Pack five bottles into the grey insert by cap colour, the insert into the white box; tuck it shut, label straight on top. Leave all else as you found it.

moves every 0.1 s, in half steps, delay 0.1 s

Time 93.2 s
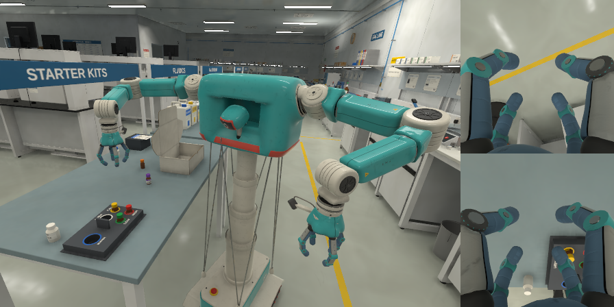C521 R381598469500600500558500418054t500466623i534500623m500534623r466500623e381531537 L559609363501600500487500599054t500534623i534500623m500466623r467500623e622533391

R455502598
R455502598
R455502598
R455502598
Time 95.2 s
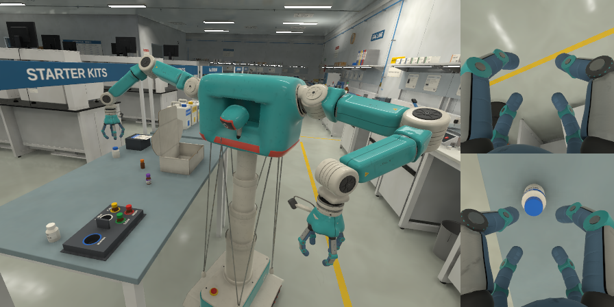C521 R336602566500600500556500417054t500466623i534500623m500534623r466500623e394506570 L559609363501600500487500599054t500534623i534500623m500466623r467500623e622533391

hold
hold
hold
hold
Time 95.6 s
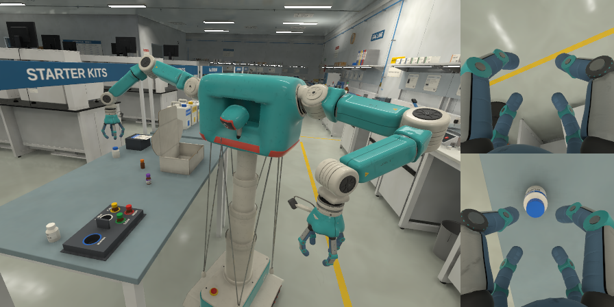C521 R336602566500600500556500417054t500466623i534500623m500534623r466500623e394506570 L559609363501600500487500599054t500534623i534500623m500466623r467500623e622533391

R500498500
R500500500
hold
hold
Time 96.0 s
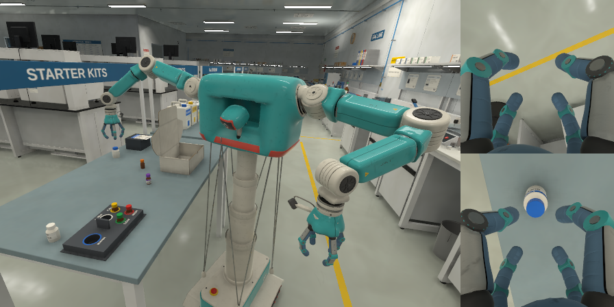C521 R336602566500600500556500417054t500466623i534500623m500534623r466500623e394506570 L559609363501600500487500599054t500534623i534500623m500466623r467500623e622533391

hold
R501510502i499500500m500499500r501500500
R501524502t500504499i493500498m500493498r507500498
R500542503t500502500i497500500m500497500r503500500
R497554502t500503500i496500499m500496499r505500499
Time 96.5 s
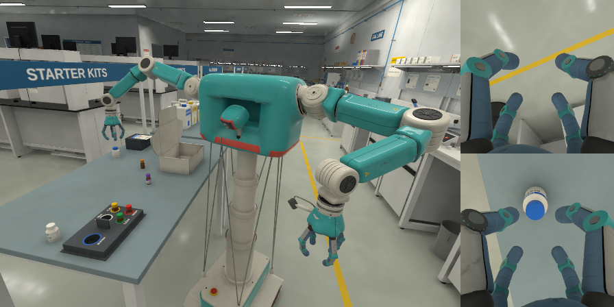C521 R336605566500600500556500417051t500467623i532500623m500532623r468500623e394508570 L559609363501600500487500599054t500534623i534500623m500466623r467500623e622533391

R498554501t500507499i490500498m500490498r510500498
R498544501t500500501i501500501m500501501r499500501
R501534502r496500501
R501526502t500497501
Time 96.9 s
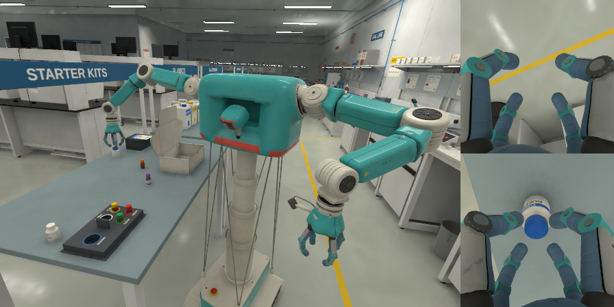C521 R335616567500600500556500417040t500472622i525500622m500525622r475500622e391517569 L559609363501600500487500599054t500534623i534500623m500466623r467500623e622533391

R501512502
R500502500i501500500
hold
hold
Rt500505500i495500500m500495500r504500500
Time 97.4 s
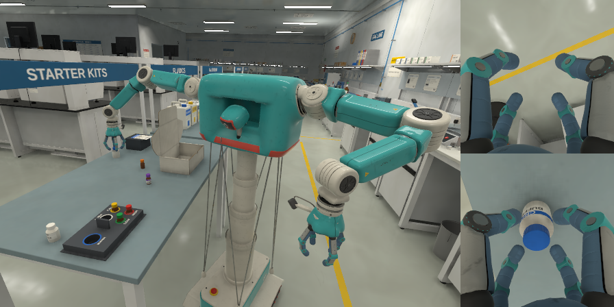C521 R335620567500600500556500417048t500469623i531500623m500530623r469500623e391520569 L559609363501600500487500599054t500534623i534500623m500466623r467500623e622533391

Ri494500500m500494500r505500500
Rt500505500m500494500
Rt500505500i494500500m500494500r505500500
Rt500505500i494500500m500494500r505500500
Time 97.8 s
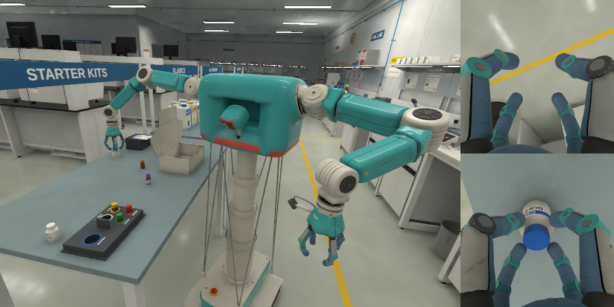C521 R335620567500600500556500417037t500475623i525500623m500525624r474500623e391520569 L559609363501600500487500599054t500534623i534500623m500466623r467500623e622533391

Rt500505500i494500500m500494500r505500500
Rt500505500i494500500m500494500r505500500
Rt500505500i494500500m500494500r505500500
Rt500501500i494500500m500498499r503500500
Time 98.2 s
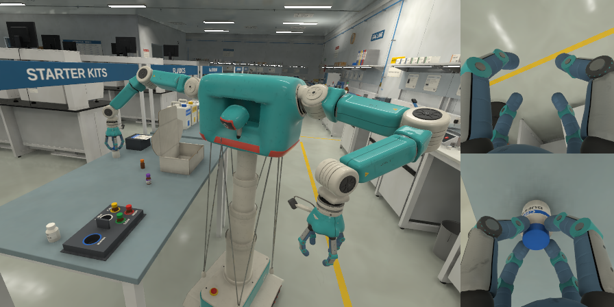C521 R335620567500600500556500417025t500480624i519500624m500519624r479500623e391520569 L559609363501600500487500599054t500534623i534500623m500466623r467500623e622533391

Rt500503499i496500499m500495498r503500499
Rt500508497i491500495m500488495r510500496
Rt500512495i485500492m500483492r516500493
R501496502t500509495i488500493m500486493r513500494
R501486502i489500494
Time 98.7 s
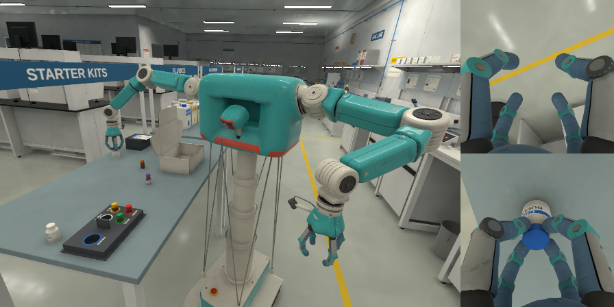C521 R335620567500600500556500417023t500482624i517500623m500518624r480500623e391520569 L559609363501600500487500599054t500534623i534500623m500466623r467500623e622533391

R500470500
R500442500t500509496m500487494
R504418495
R517416473499504498500t500510496i487500494m500485493r514500494
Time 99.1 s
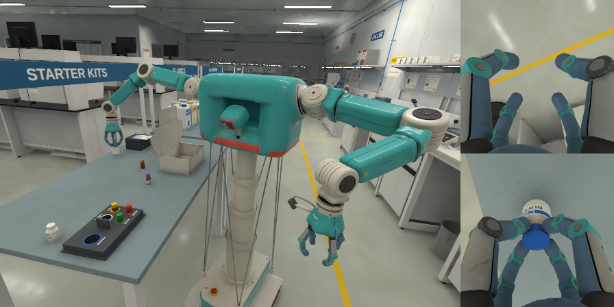C521 R335611567500600500556500417023t500482623i517500623m500518624r480500623e392515570 L559609363501600500487500599054t500534623i534500623m500466623r467500623e622533391

R531430445499510498500t500511495i485500493m500484492r515500493
R541456425502514499500t500512495i484500492m500482491r517500492
R548480410502518499500
R550494406499518498500t500512494
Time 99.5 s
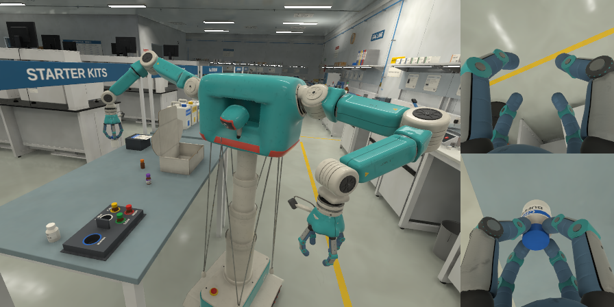C521 R342599553500600500550501413022t500482623i516500623m500518623r480500623e396501570 L559609363501600500487500599054t500534623i534500623m500466623r467500623e622533391

R550496406499518498500
R550496406500518500500
R551498408500518500500
R551498408499518498500
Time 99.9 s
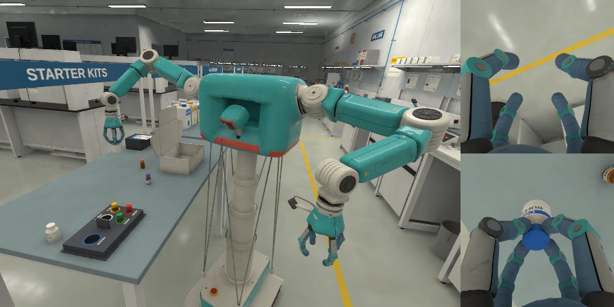C521 R353599533499600500538501407022t500482623i516500623m500518623r480500623e396500569 L559609363501600500487500599054t500534623i534500623m500466623r467500623e622533391

R548496407499518498500
R550496406500518497500
R551498408500518497500
R551498408500520500500e472546469
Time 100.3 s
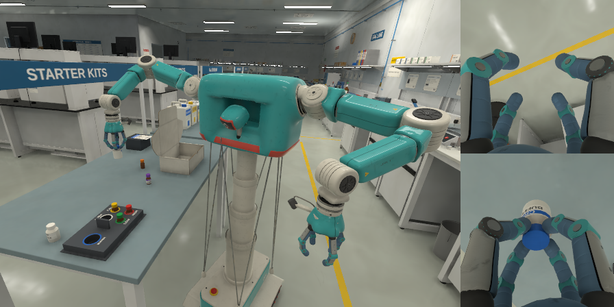C521 R364599512500600500525500403022t500482623i516500623m500518623r480500623e393506567 L559609363501600500487500599054t500534623i534500623m500466623r467500623e622533391

R549496409500522500500
R547492413500520500500
R541494427500516500500
R525490457500510500500
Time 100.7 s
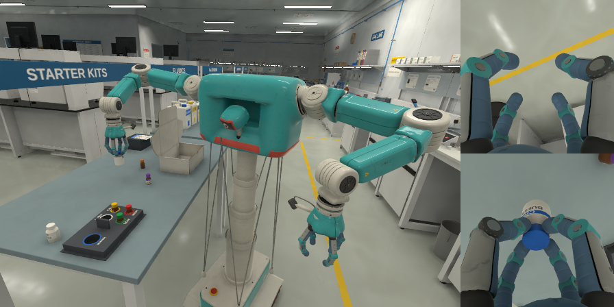C521 R374599492500600500511500401022t500482623i516500623m500518623r480500623e387517560 L559609363501600500487500599054t500534623i534500623m500466623r467500623e622533391

R509488486500506500500
R502490499
hold
hold
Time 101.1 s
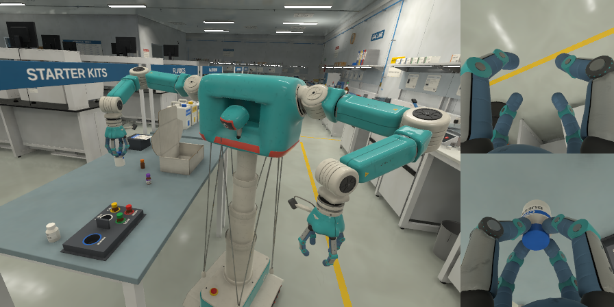C521 R376597489500600500507500400022t500482623i516500623m500518623r480500623e385520556 L559609363501600500487500599054t500534623i534500623m500466623r467500623e622533391

hold
B498500505
B493500518
B486500537
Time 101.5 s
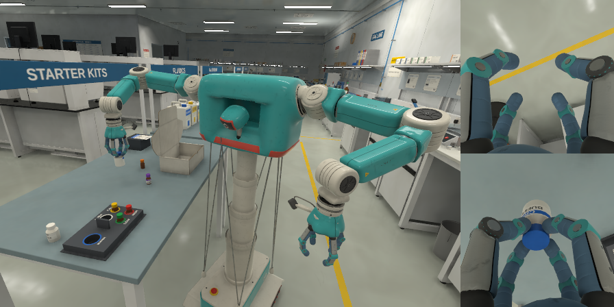C521 R376597488500600500507500400022t500482623i516500623m500518623r480500623e385520556 L560609364501600500487500599054t500534623i534500623m500466623r467500623e622533391

R505496504 L506496505 B480500555
R504496502m499482491r518500491 L506496505 B477501566
Rm499482491 B477502571
R499498496m499482491 B480503568
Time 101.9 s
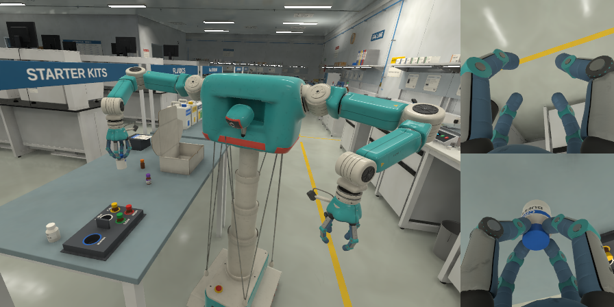C521 R382597479500600500519500402022t500482623i516500623m500518623r480500623e383520549 L579609378501600500475500597054t500534623i534500623m500466623r467500623e636533409

Rm499482491 B486504556
Rm499482491 B493505536
R498498501m499482491 B504506525
Ri485500493m499482491 B519506526
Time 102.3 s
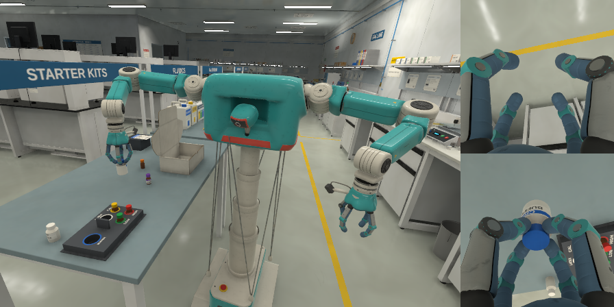C521 R388597466500600500531500405022t500482623i516500623m500518623r481500623e380520535 L596609389500600500464500593054t500534623i534500623m500466623r467500623e650533430

Rm499482491 B534506529
Rm498482491 B546505531
Rm498482491 B552504539
Rm498482491 B555505544
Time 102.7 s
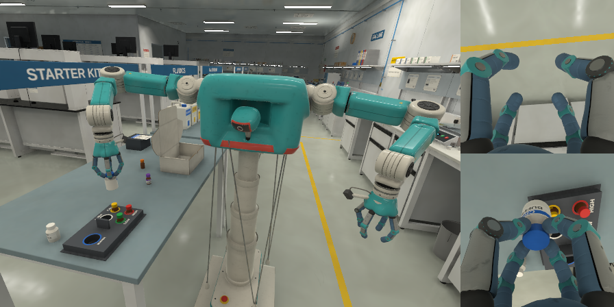C521 R392597431500600500544500410022t500482623i517500623m500518623r481500623e375520503 L608609383500600500451500587054t500534623i534500623m500466623r467500623e656533432

Rm498482491 B553506540
Rm498482491 L502500499 B544506531
Rm498482491 B531507514
R497496510m498482491 L496494505 B516508493
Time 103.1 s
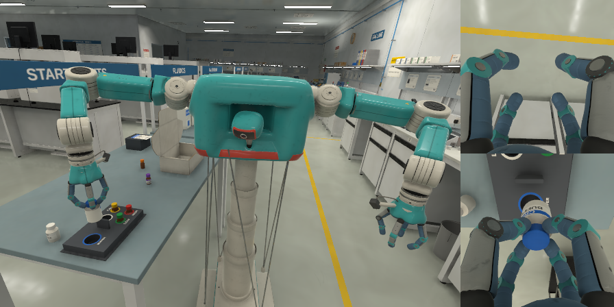C521 R400598388500600500558500418022t500482623i517500623m500518623r481500623e372520455 L621609377500600501438499578054t500534623i534500623m500466623r467500623e661533434

Rm498482491
Rm498482491
Rm498482491
Rm498482491
